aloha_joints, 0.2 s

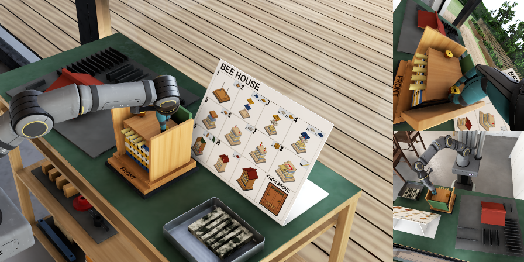R joints 38 43 25 57 19 71 -75, 580 -125 173, -1 0 -100, 65 76 0, 11, tips 12 23 105, 13 55 105, 6 37 57. Torso joints 498. Base. Camera -164 -1167 1131, 51 61 -60, 78 -63 1
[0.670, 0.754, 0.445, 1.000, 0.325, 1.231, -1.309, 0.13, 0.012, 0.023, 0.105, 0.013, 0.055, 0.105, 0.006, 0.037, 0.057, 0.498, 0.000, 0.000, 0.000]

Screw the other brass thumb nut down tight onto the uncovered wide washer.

[0.624, 0.506, 0.333, 1.363, 0.345, 0.827, -0.892, 0.00, 0.013, 0.030, 0.103, 0.014, 0.050, 0.104, 0.006, 0.037, 0.055, 0.498, 0.000, 0.000, 0.000]
